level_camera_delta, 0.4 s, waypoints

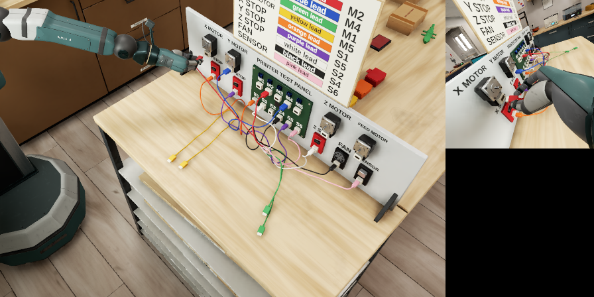R -92 854 1047, 65 45 61, 65 7 -75, 3, tips 14 34 124, 19 58 126, 6 45 62. Base. Camera 1009, -1 78 62, 100 1 0

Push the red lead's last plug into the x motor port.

R504499504500500500497t505512496i499486495m500500500 B500500500
